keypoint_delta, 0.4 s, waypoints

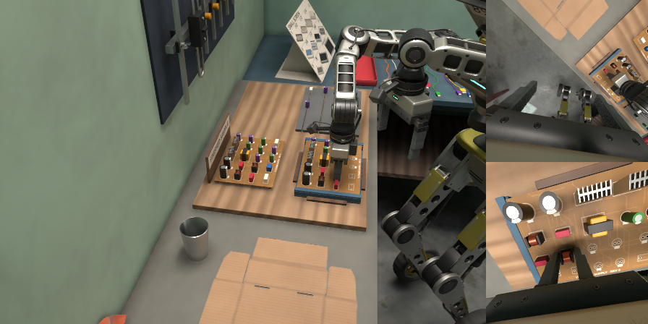R 246 849 1058, 0 100 0, 22 0 97, 28. L 316 579 834, 0 100 0, -32 0 95, 110. Base. Camera 905, -2 60 80, 100 3 0

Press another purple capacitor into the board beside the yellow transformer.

R500472503499500500500500500 L500500500 B500500500
